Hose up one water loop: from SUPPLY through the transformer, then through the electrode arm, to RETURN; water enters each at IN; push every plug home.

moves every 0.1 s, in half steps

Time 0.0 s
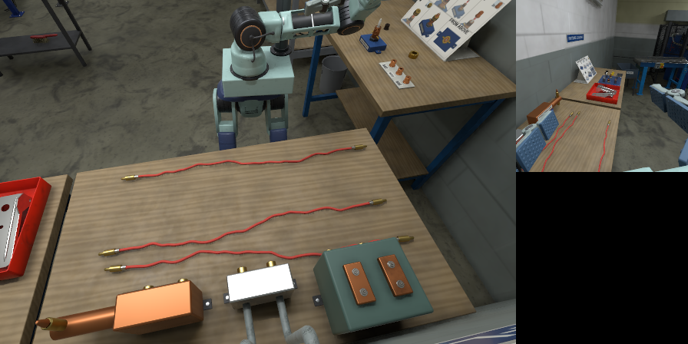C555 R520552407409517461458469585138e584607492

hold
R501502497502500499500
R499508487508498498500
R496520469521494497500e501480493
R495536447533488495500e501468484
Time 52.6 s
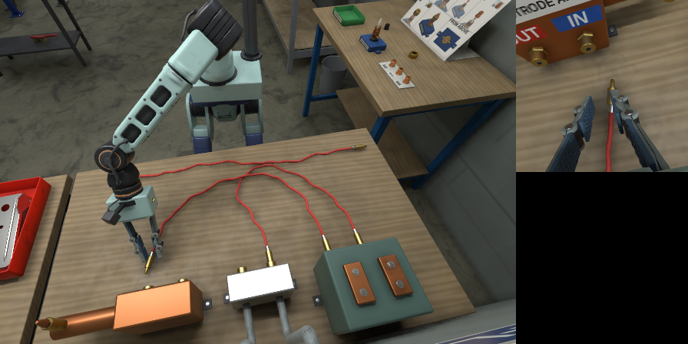C555 R430669308511585448402500481028e482566390

R494450529e510466522
R494458525
R498470519
R497478512
R500488509
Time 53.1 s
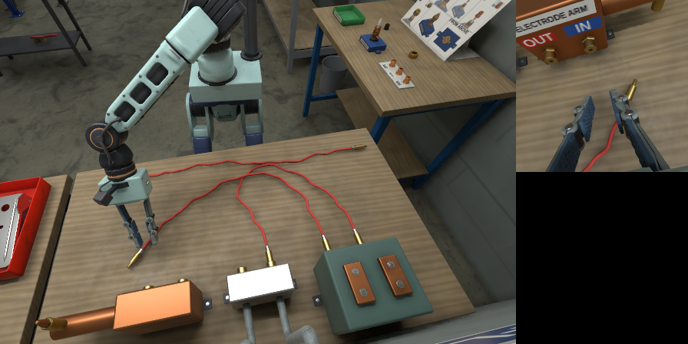C555 R429660313511585449402500481028e484559395

hold
hold
hold
R496502500500506500495
R492502502498516501500
R490504502498524501500
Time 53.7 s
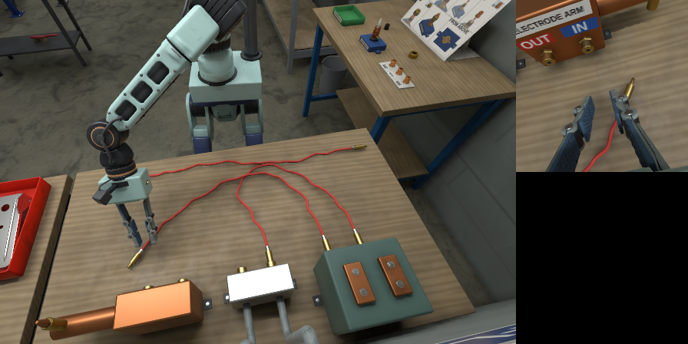C555 R429660313509585448401501484028e485558396

R490506502498528501505
R487508501498532501500
R486508502498538501515
R486508502496538502500
R486508502496538502500
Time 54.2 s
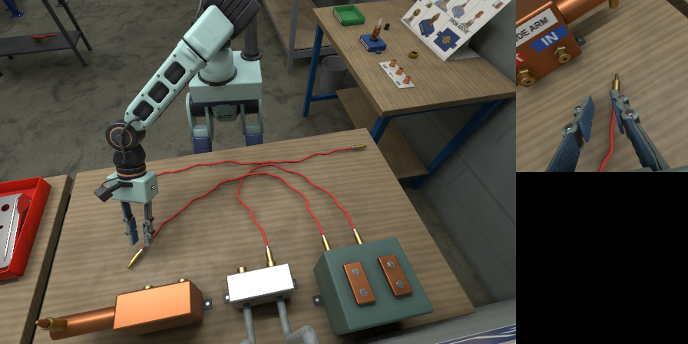C555 R425662314491584446401500517035e492559397

R486508502498536501489e534516502
R489506501498530501500
R492506502498524501500
R494504501498518501500
R495502503498512501500
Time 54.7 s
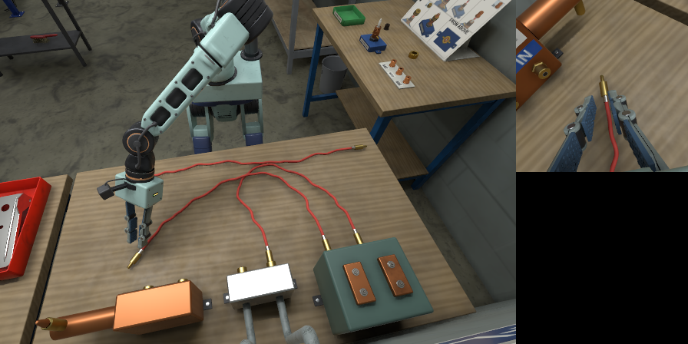C555 R422664315477583449409500542024e498562398

R496502502500508500500
R498502501500506500500
hold
hold
hold
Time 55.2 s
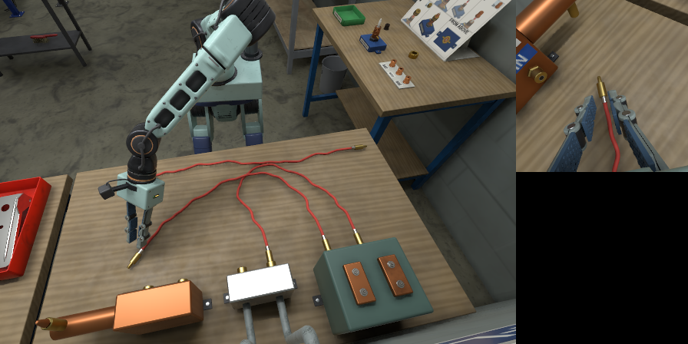C555 R421664315474582450411500546024e499563398

R495512494
R491524486
R488538479
R487542477501498502500
R488536479
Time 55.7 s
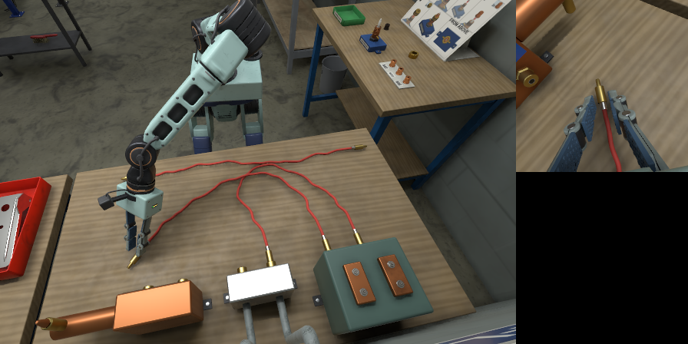C555 R419671311474582450411499545024e496569393

R492526484500500500500
R495516489
R497510495
hold
R499502498
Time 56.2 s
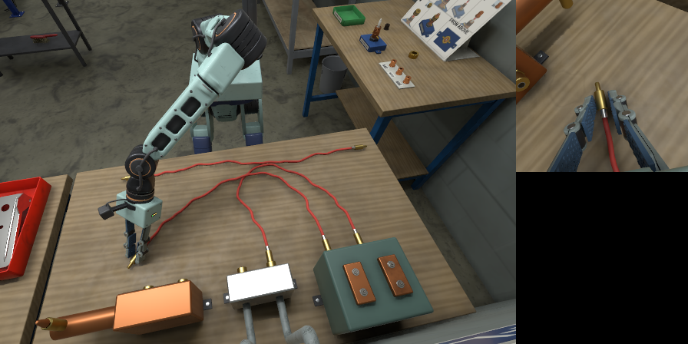C555 R418675308474582450411500545024e494573391

hold
R500502500
R500502500500500500490
R500502500500500500490
R500502500500500500478
hold
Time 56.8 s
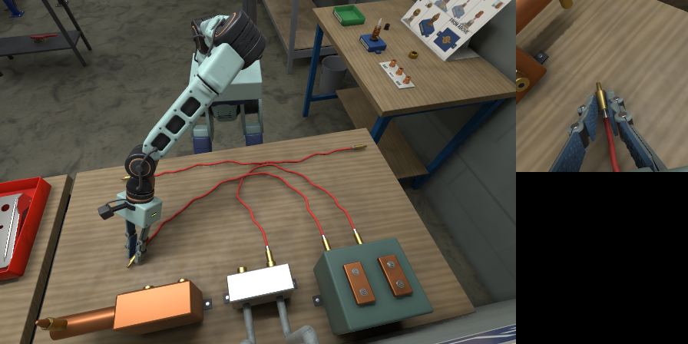C555 R418675308474582450411500545016e494573391

hold
hold
R501498502
R505484511
R509466518500498500500e513474518
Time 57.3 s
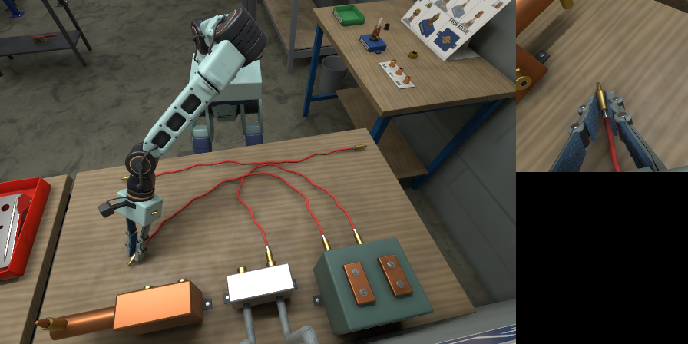C555 R418673309474582450411500545015e495571391

R510456517500488500500e505466520
R509456514500476500500e490464516
R505458506500468500500
R506460499500462500500
R516466492502462499500
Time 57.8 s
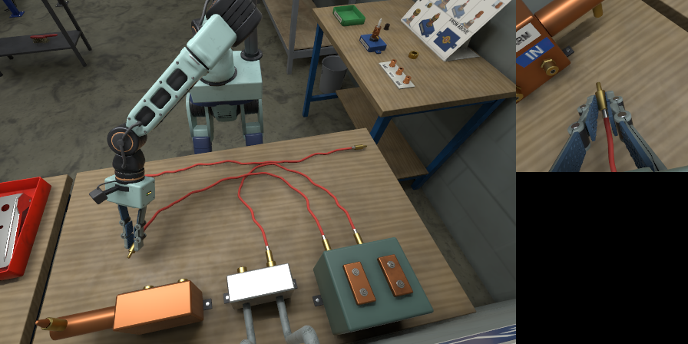C555 R421662312488582444402499520015e492562396

R526476485502462499500
R537488480500462500500
R537500480499464498500
R533508480499466498500
R523514478500470500500
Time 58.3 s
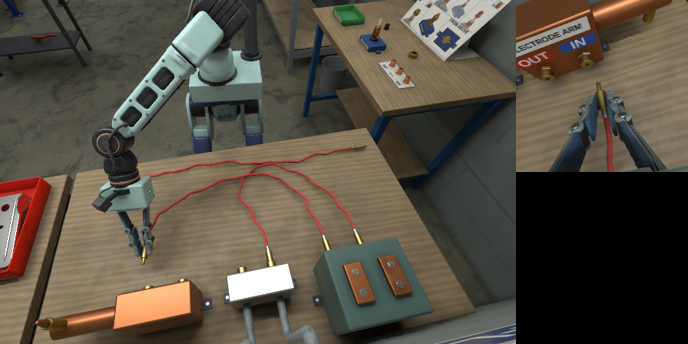C555 R430661307507583444401500487015e486561394

R517520470500480500500
R512520464
R507516468
R504508476
R501502488
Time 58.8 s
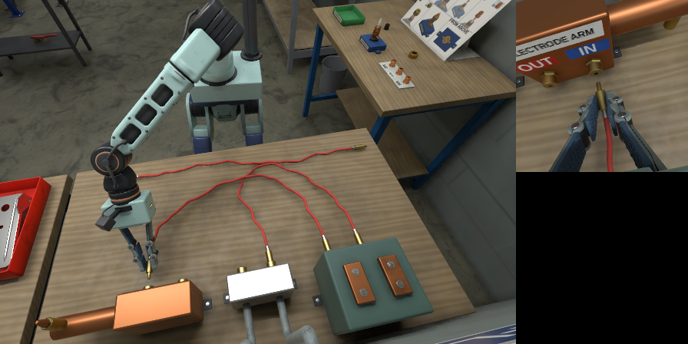C555 R432665299510583445402500481015e483567390

hold
hold
hold
R502500499500498500500
R501498497
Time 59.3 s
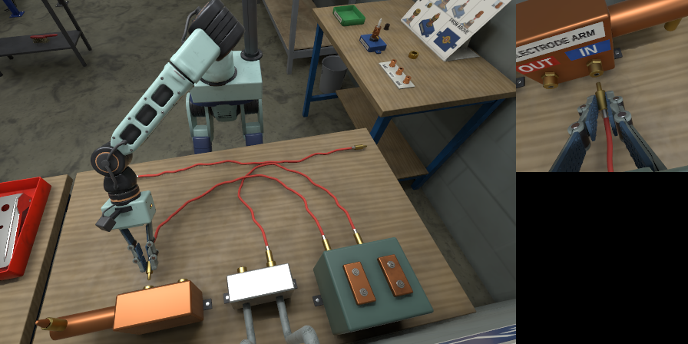C555 R432665299511582444402500481015e483567390

R501498493
R502498490
R502498490
R501498488e502510495
R501500488e502512495
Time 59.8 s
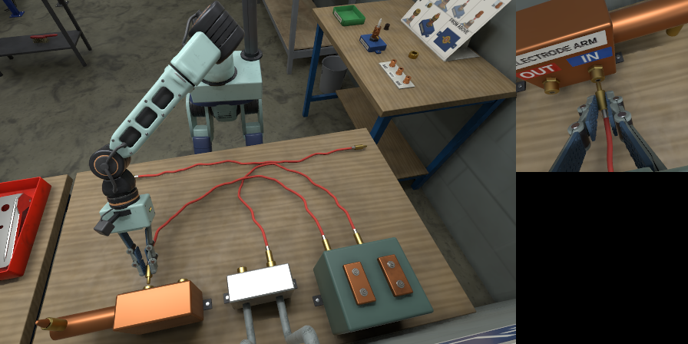C555 R433664296511582444402500481015e483568389

R501502488
R502500490
R502498490
R503498488
R504496485497500499500
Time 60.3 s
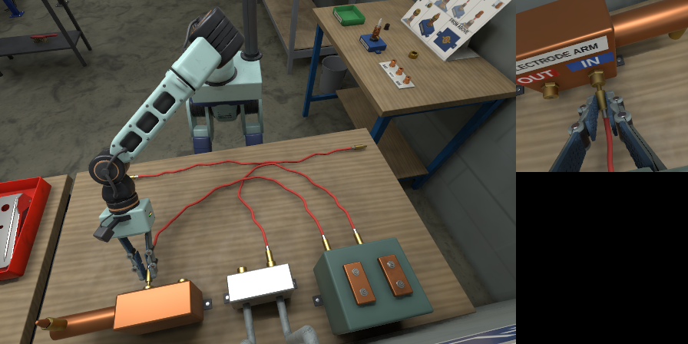C555 R433665293510583445402500481015e482570388

R504496485
R504496485
R504496485
R505496482
R505496478
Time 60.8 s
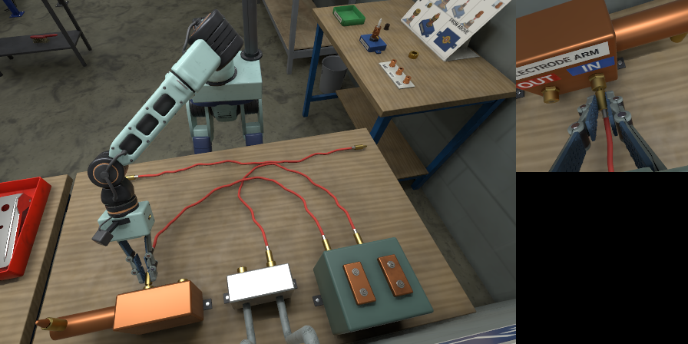C555 R433665292511583446402500481015e482572388

R506498475
R507496472
R508496474
R508496470
R501502497500500500500
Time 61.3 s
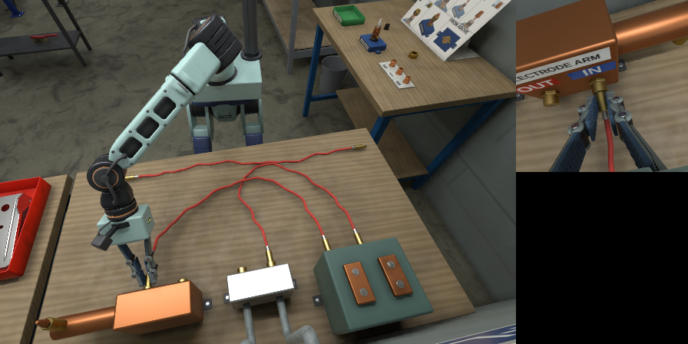C555 R434665290511584447402500481016e481573387

hold
R499502503
hold
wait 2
R499502503
R500502504
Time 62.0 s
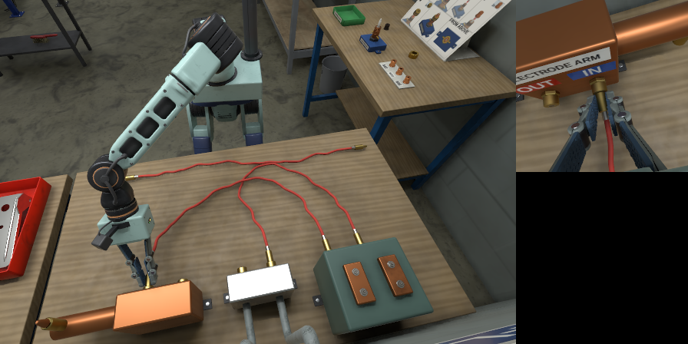C555 R434665290511584446402500481015e481572387

hold
hold
R500500500500500500500
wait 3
R500500500500500500514
R500500500500500500513
hold
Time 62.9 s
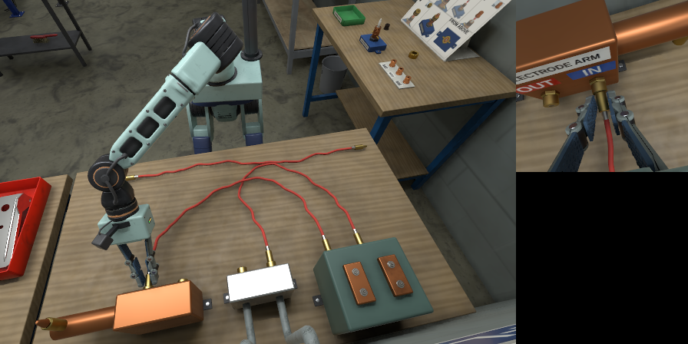C555 R434665290510583446402500481025e481572387

hold
R498494505
R495480518502500499500
R493464532502504499500
R492456544502514499500
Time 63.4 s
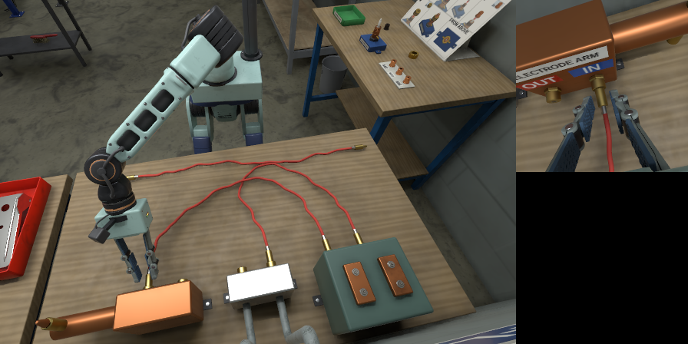C555 R433661294510584446402500482028e482568389

R489458552503524501500
R487464557503532501500
R484474560502536499500
R481482564502536499500
R481488564503536501500e547480533
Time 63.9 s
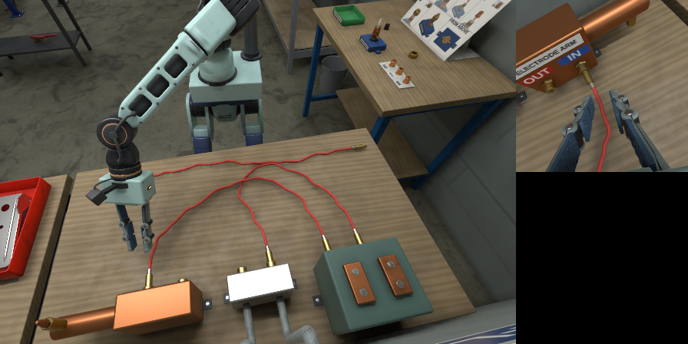C555 R429652309495584446401501510028e492557399

R482494566503538501500e546486531
R482498566502536499500e540488530
R479498567502538499500
R481500567503538501500
R482500566503536501500
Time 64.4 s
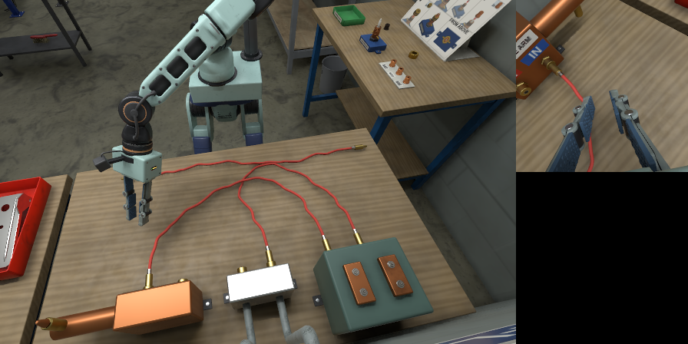C555 R424651326479585451409501541028e503554408

R482500566502536499500
R481500568502536499500
R482500566503536501500
R482502566503538501500e546528509
R482502566503538501500e545532507
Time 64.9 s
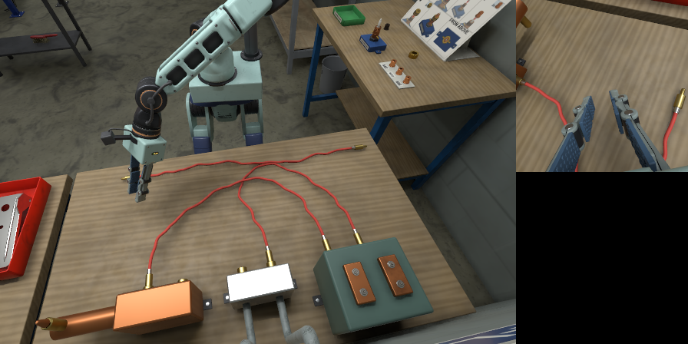C555 R419651345463585463430501571028e513555413

R482500566502536499500e540532505
R481500568502536499500e537534503
R481504567503536501500
R478506566503538501500
R476512562502536499500
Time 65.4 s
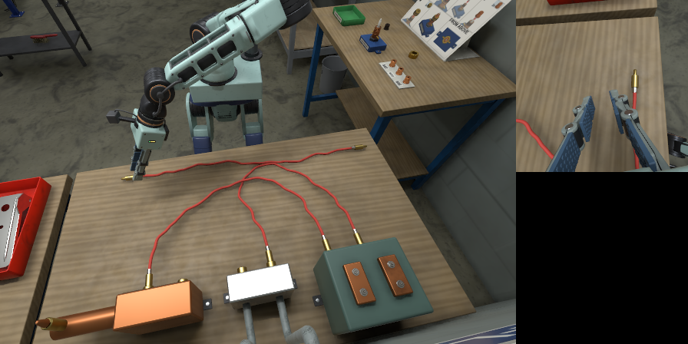C555 R413652363453585478458500591028e522564414

R475518560502536499500
R473526550502532499500
R472530535503526501500
R472536520503518501500
R476536509500510500500
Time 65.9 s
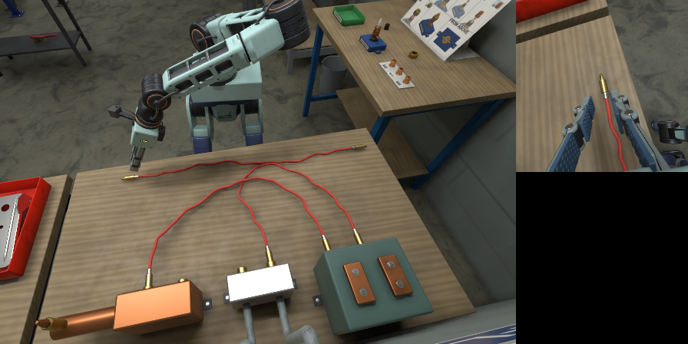C555 R406659375449586492483499599028e521573407

R481528502
R488518499
hold
hold
hold
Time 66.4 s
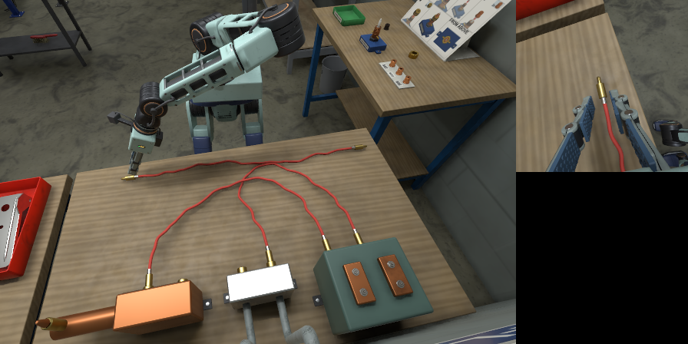C555 R403663375449586493485499599028e518574404

hold
R493512499
R486526498
R479540497
R476544496
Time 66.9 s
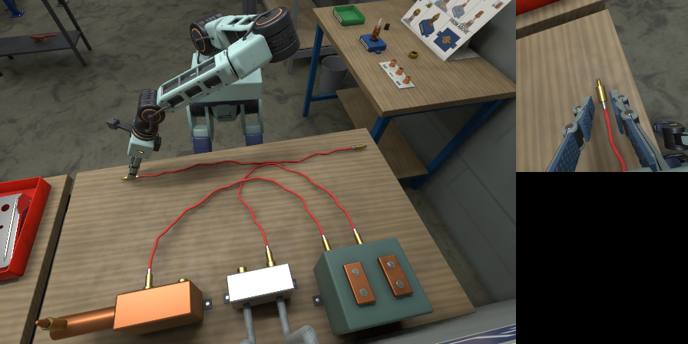C555 R400669374449586493485499599028e515575401

R480540496e476516476
R486528498e483514484
R493518499e489508490
R493512499e492504493
Re494502496
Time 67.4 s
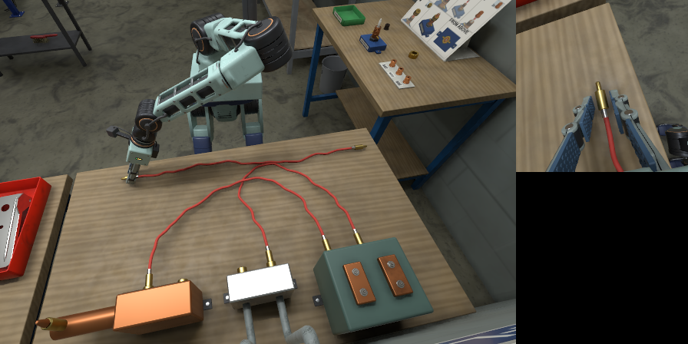C555 R397675374449586493485500599028e510578396

hold
hold
R500504500500500500490
R500504500500500500490
R500504500500500500490
R499502498500500500479
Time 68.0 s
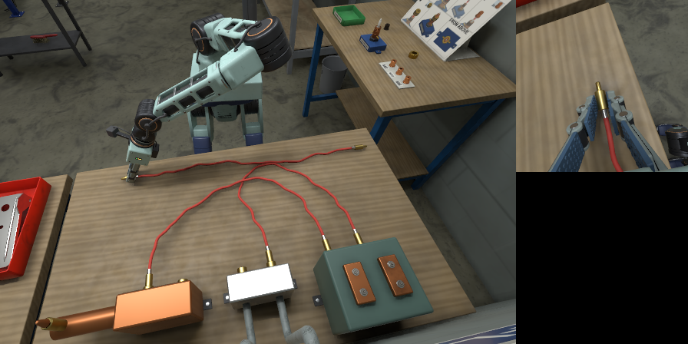C555 R397675374449586492485500599018e510578396

hold
R500502500
hold
hold
R502498499
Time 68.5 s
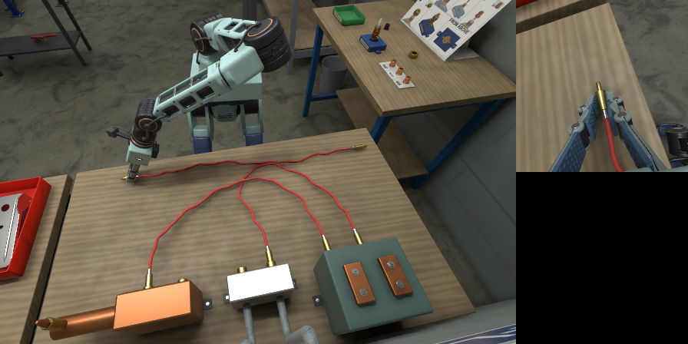C555 R397675374449586492485500599015e510578396

R510484502500498500500
R517464503500496500500
R520446504500486500500
R517436499500478500500e511444537
R516434488500470500500e505440539
